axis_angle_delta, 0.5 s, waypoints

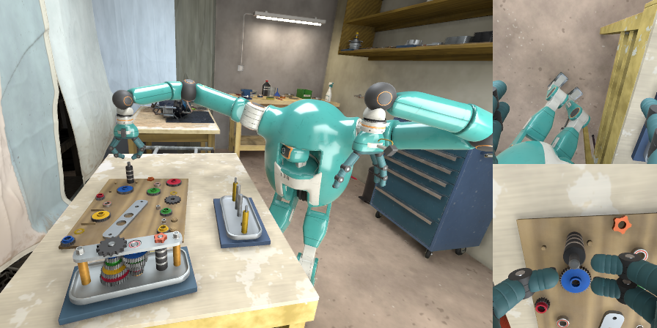R 426 -621 115, 1 0 -100, -60 80 0, 27, tips 0 -23 129, 12 22 130, -12 21 130. L 358 231 218, 0 0 -100, 69 -73 0, 126, tips 0 75 145, 12 -74 147, -12 -74 147. Base. Camera 1106 220 503, -85 -39 -36, -44 89 7

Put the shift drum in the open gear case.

right position: 0.2 0.1 -3.8; rotation: -0.86 -0.38 -0.35 0.1; gripper: 2.7; thumb: 0.0 0.0 0.0; index: 0.0 0.0 0.0; middle: 0.0 0.0 0.0
left position: 0.0 0.0 0.0
base: 0.0 0.0 0.0
